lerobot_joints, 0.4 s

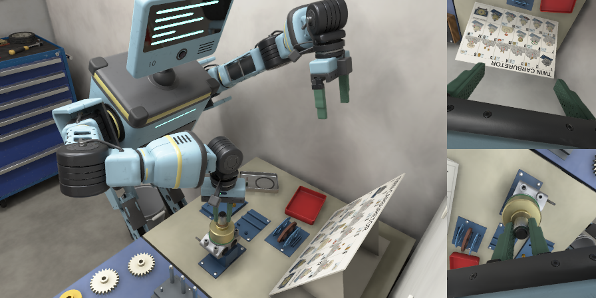R joints 140 30 -107 105 -74 80 120, 485 -118 169, 1 0 -100, -76 -65 -1, 23. L joints 153 9 -84 44 -85 106 -144, 623 125 472, 32 0 -95, 0 100 0, 110. Torso joints 384. Base. Camera 894 -598 833, -54 62 -57, 74 67 3
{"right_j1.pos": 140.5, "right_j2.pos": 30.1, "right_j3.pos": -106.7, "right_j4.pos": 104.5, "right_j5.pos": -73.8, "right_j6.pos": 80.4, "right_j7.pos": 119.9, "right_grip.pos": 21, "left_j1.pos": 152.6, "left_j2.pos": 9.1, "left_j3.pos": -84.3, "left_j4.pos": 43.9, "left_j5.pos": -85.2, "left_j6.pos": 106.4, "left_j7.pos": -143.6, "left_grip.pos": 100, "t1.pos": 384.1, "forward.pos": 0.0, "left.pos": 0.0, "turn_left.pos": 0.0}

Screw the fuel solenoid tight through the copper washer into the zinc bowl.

{"right_j1.pos": 142.5, "right_j2.pos": 29.8, "right_j3.pos": -109.1, "right_j4.pos": 104.8, "right_j5.pos": -72.2, "right_j6.pos": 78.2, "right_j7.pos": 141.9, "right_grip.pos": 0, "left_j1.pos": 152.7, "left_j2.pos": 9.1, "left_j3.pos": -84.2, "left_j4.pos": 43.9, "left_j5.pos": -85.2, "left_j6.pos": 106.5, "left_j7.pos": -143.6, "left_grip.pos": 100, "t1.pos": 383.6, "forward.pos": 0.0, "left.pos": -0.1, "turn_left.pos": 0.0}
